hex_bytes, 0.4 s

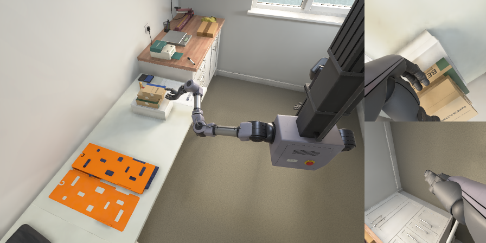R 846 1090 1140, -53 -13 84, 18 95 26, 29, tips 55 104 74, 30 143 97, 5 153 102, -20 145 98, -44 122 85. L -158 1032 1157, -95 -1 31, 1 -100 0, 56, tips 15 -11 124, 24 -82 126, 5 -82 125, -14 -82 122, -36 -83 110. Base. Camera 1259, -3 76 65, 100 4 0

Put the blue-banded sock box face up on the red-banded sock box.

800800800800800800B158008008008008008008008008008008008008008008007FB9507EE7F78198036AB800800800800800800800800800800800800800800800800800800
